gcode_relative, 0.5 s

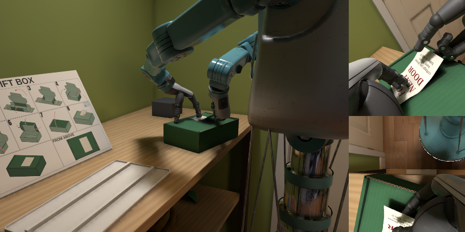R 367 -87 916, 74 -58 -35, -41 2 -91, 8, tips 15 32 125, 15 66 125, 7 43 74. L 451 -37 890, -24 -1 -97, 16 99 -5, 96, tips 15 12 123, 21 -102 125, 4 -107 125. Base. Camera -241 882 1181, 62 -75 -24, -77 -64 0

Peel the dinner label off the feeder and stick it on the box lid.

T1 G91 G1 X0.0 Y0.0 Z0.0 A0.0 B0.0 C0.0 S6.1
T1 M100 (index) 0.1 -2.3 -0.4
